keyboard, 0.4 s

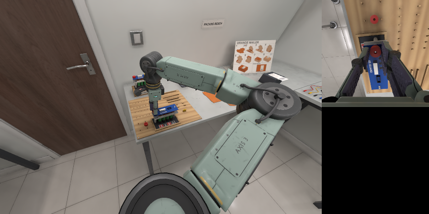R -33 406 399, 0 100 0, -25 0 97, 25. Base. Head 4 44. Camera 518, 0 70 72, 100 0 0

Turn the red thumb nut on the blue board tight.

> q44
